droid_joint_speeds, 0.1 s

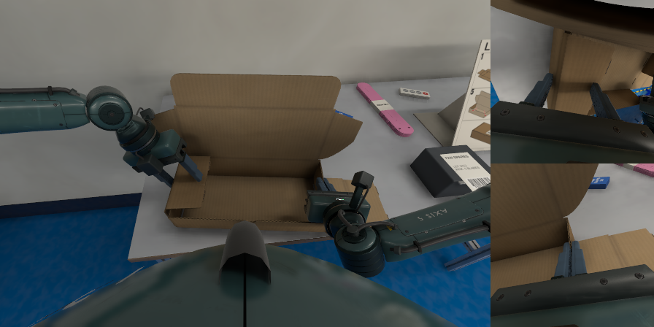R joints 73 47 -125 135 -15 -91 116, 413 -184 59, 90 -4 -44, -5 -100 -1, 2. L joints 96 52 -111 113 102 -54 51, 409 140 84, -2 -40 -92, -4 -92 40, 64. Torso joints 375. Base. Head 0 50. Camera 106 0 498, 64 0 -77, 0 -100 0

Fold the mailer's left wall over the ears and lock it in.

[-0.02, -0.01, -0.01, -0.03, -0.03, 0.01, 0.02, 1.00, -0.23, 0.26, 0.13, -0.05, 0.40, 0.27, -0.54, 0.42, 0.012, 0.000, 0.000, 0.00, 0.00, 0.00]
